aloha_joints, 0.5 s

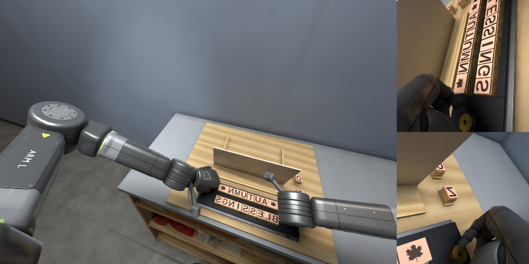R joints 66 55 -102 130 37 -106 144, 320 -280 904, 0 0 -100, 45 -89 0, 13, tips 15 27 124, 15 66 126, 7 44 66, -9 40 58, -21 40 53. L joints 88 28 -122 115 31 -40 52, 387 15 905, 18 10 -98, -45 90 1, 12, tips 15 -28 124, 15 -66 125, 6 -44 65, -10 -41 58, -22 -40 53. Torso joints 390. Base. Head 7 42. Camera 75 10 1489, 73 9 -67, 12 -99 0
[1.533, 0.481, -2.126, 2.005, 0.540, -0.699, 0.915, 0.13, 0.015, -0.028, 0.124, 0.015, -0.066, 0.125, 0.006, -0.044, 0.065, -0.010, -0.041, 0.058, -0.022, -0.040, 0.053, 1.153, 0.953, -1.786, 2.271, 0.638, -1.853, 2.518, 0.13, 0.015, 0.027, 0.124, 0.015, 0.066, 0.126, 0.007, 0.044, 0.066, -0.009, 0.040, 0.058, -0.021, 0.040, 0.053, 0.390, 0.000, 0.000, 0.000, 0.120, 0.739]

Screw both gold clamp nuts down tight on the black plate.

[1.285, 0.222, -1.852, 1.886, 0.605, -1.682, 1.761, 0.18, 0.015, -0.024, 0.124, 0.015, -0.069, 0.125, 0.006, -0.044, 0.070, -0.010, -0.040, 0.062, -0.021, -0.039, 0.055, 1.291, 1.353, -2.019, 2.353, 0.259, -0.944, 1.484, 0.17, 0.015, 0.025, 0.124, 0.016, 0.069, 0.126, 0.007, 0.044, 0.066, -0.010, 0.040, 0.058, -0.021, 0.040, 0.053, 0.391, 0.000, 0.000, 0.000, 0.120, 0.739]
